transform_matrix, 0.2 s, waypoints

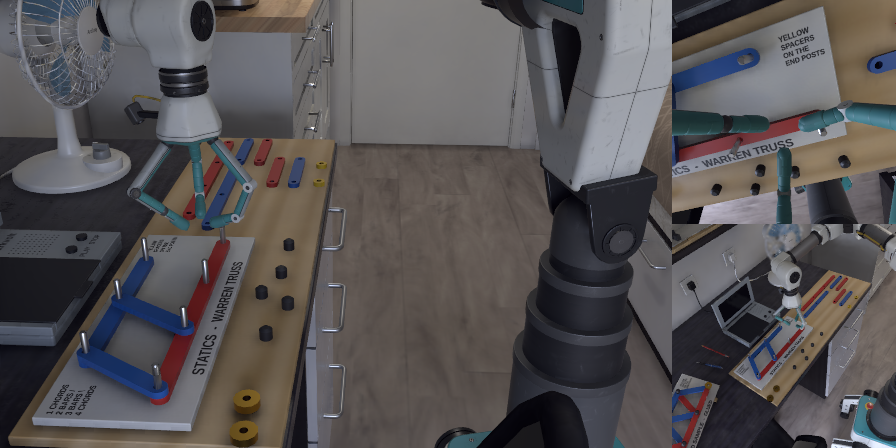R 513 -119 58, -2 4 -100, -88 -47 0, 32, tips 0 -23 167, 19 11 167, -19 11 167. Base. Camera 495 778 513, -16 -88 -44, -98 19 0
matrix: 0.474 -0.880 -0.018 0.513 -0.879 -0.474 0.043 -0.119 -0.046 -0.004 -0.999 0.058; gripper: 0.032; thumb: 0.000 -0.023 0.167; index: 0.019 0.011 0.167; middle: -0.019 0.011 0.167
base: 0.000 0.000 0.000

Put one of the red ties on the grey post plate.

matrix: 0.347 -0.938 -0.015 0.484 -0.937 -0.347 0.038 -0.181 -0.041 0.001 -0.999 0.058; thumb: 0.000 -0.022 0.167; middle: -0.018 0.012 0.167
